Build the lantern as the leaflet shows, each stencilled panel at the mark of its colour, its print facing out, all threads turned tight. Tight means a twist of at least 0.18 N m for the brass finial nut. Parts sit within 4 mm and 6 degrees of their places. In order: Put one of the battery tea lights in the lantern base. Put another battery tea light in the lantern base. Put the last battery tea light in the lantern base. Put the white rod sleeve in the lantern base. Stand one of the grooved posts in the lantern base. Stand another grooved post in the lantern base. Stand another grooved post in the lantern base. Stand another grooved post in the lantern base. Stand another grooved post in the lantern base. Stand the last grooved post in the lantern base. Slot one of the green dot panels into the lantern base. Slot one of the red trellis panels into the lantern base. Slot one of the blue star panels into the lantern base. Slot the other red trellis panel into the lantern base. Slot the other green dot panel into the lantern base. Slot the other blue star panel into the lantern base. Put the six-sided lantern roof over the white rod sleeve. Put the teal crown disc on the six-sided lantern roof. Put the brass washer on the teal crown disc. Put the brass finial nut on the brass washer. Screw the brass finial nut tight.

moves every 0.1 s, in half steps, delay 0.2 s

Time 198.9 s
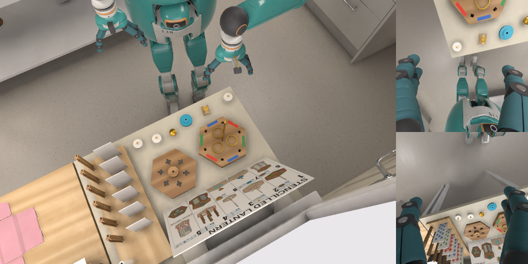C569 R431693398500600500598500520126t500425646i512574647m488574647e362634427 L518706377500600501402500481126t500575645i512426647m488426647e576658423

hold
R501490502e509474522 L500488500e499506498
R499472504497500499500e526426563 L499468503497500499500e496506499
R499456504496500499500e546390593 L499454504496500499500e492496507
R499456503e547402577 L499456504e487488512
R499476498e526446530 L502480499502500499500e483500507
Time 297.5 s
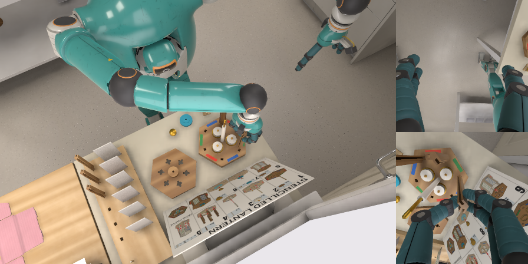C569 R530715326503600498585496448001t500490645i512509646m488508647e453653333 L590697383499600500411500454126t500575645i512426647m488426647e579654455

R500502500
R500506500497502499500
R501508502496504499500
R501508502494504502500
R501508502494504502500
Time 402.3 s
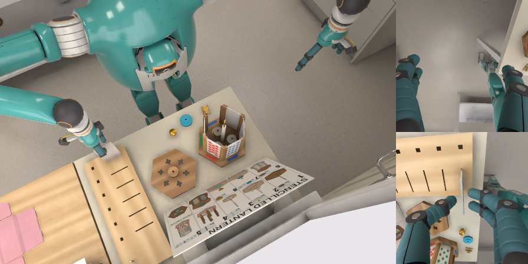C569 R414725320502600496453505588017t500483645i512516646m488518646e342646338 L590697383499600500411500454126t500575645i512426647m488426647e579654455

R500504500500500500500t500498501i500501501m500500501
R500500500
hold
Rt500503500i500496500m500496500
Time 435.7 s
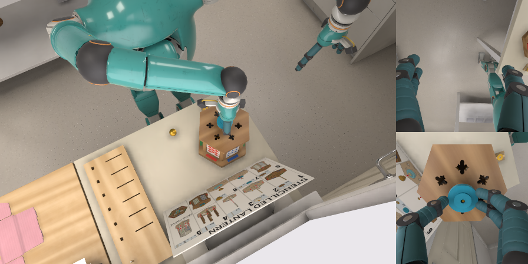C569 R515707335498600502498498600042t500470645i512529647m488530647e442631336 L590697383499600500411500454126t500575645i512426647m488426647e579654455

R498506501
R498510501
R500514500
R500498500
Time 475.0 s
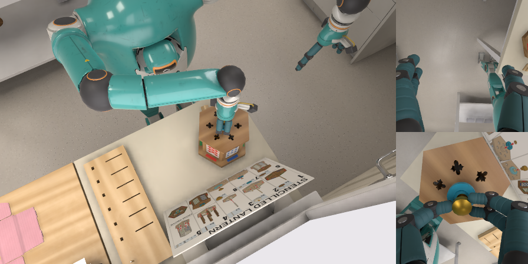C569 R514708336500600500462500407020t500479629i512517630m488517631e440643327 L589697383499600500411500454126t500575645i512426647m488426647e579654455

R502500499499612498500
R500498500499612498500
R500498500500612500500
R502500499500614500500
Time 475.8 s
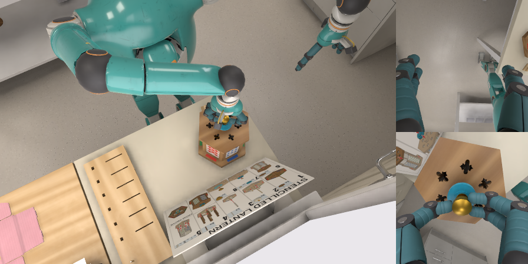C569 R514708336500600500409500542020t500479629i512517630m488517631e441634333 L589697383499600500411500454126t500575645i512426647m488426647e579654455

R500500500500612500500
R500500500500612500500e509476529
R500500500500612500500
R500500500500612500500
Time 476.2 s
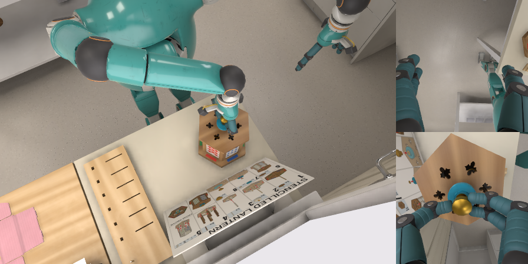C569 R514709336500600500472500596020t500479629i512517630m488517631e443630337 L590697383499600500411500454126t500575645i512426647m488426647e579654455

R500500500499614498500
R500500500499614498500
R500500500500612500500e514480539
R500498500500604500500
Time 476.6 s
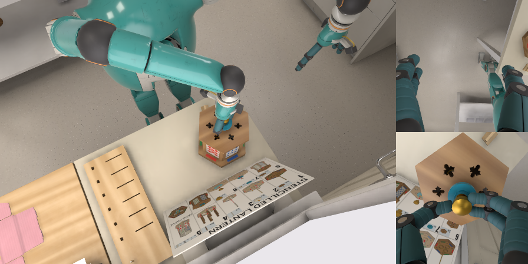C569 R514709336500600500564500577020t500479629i512516630m488516631e445624346 L590697383499600500411500454126t500575645i512426647m488426647e579654455

R500498500500566500500
hold
hold
hold
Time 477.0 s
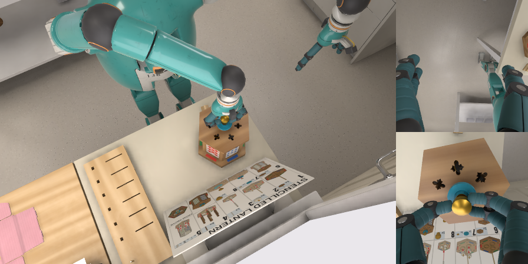C569 R514709336499600500593501537020t500479629i512516630m488516631e447621351 L590697383499600500411500454126t500575645i512426647m488426647e579654455

Rt500502499m500498499
R500500500t500501500i500499500m500499500
Rt500499500i500501500m500501500
Rt500498500i500502500m500502500
Rt500497500i500504500m500504500
Rt500495500i500505500m500505500
Rt500497500i500505500m500505500
Rt500499500
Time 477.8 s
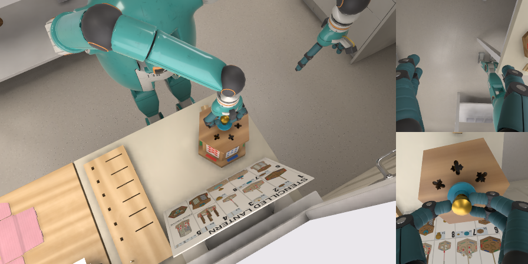C569 R514709336500600500593501537026t500476630i512519631m488519631e447621351 L590697383499600500411500454126t500575645i512426647m488426647e579654455

Rt500501500
hold
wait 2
R500500500500492500500
R500500500500452500500
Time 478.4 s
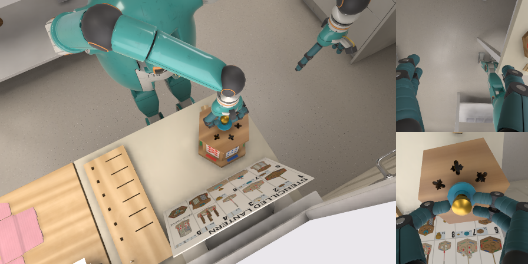C569 R514709336499600500593501537031t500475630i512523631m488523631e447621351 L590697383499600500411500454126t500575645i512426647m488426647e579654455

R500500500500410500500
R500502500500392500500
R499500498500388500500
R500500500500388500500
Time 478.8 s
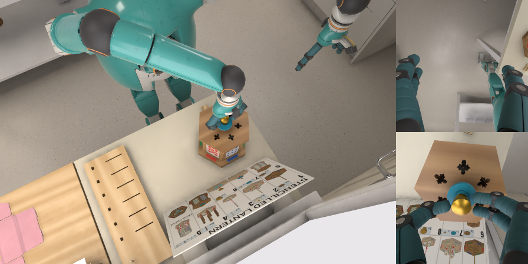C569 R514709336500600500566500575031t500475630i512523631m488523631e445624345 L590697383499600500411500454126t500575645i512426647m488426647e579654455

R500500500500388500500
R498500501501386502500
R498500501500386500500e493518477
R500500500500388500500
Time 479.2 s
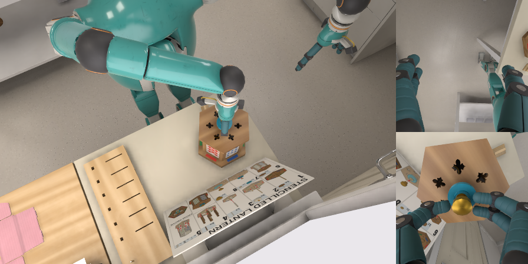C569 R514709336500600500487500599031t500475630i512523631m488523631e442629338 L590697383499600500411500454126t500575645i512426647m488426647e579654455

R500500500498388501500
R500500500500388500500
R500502500500388500500
R500500500500386500500
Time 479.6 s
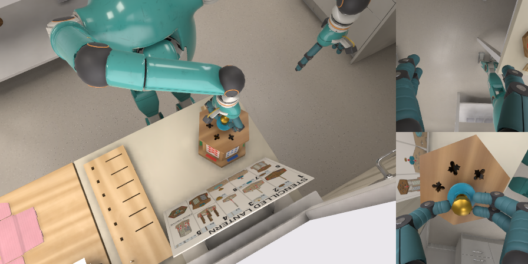C569 R514708336500600500422500563031t500475630i512523631m488523631e441632334 L590697383499600500411500454126t500575645i512426647m488426647e579654455

R500500500500386500500
R500500500500388500500e498518488
R500500500500388500500
R500500500500388500500
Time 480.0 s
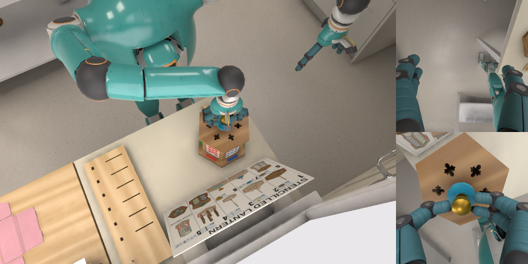C569 R514708336500600500404500471031t500475630i512523631m488523631e440639329 L590697383499600500411500454126t500575645i512426647m488426647e579654455

R500502500500388500500
R500500500500388500500
R500500500498386501500e500516492
R500502500498386501500
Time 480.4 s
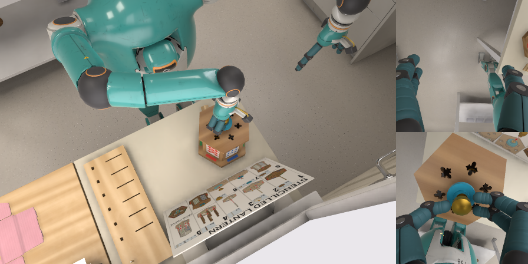C569 R514708336500600500449500414031t500475630i512523631m488523631e440643327 L590697383499600500411500454126t500575645i512426647m488426647e579654455

R501500502500386500500
R500500500501388502500
R500500500501388502500e501514496
R500500500500388500500
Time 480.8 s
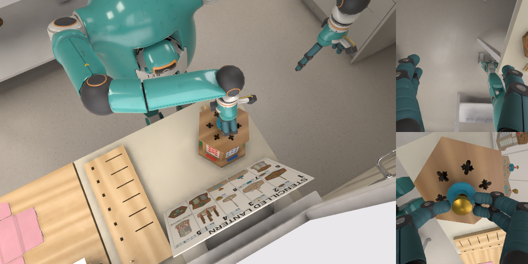C569 R514708336500600500543499410031t500475630i512523631m488523631e440649324 L590697383499600500411500454126t500575645i512426647m488426647e579654455

R500500500500394500500
R499500498500434500500
R500500500500478500500
hold
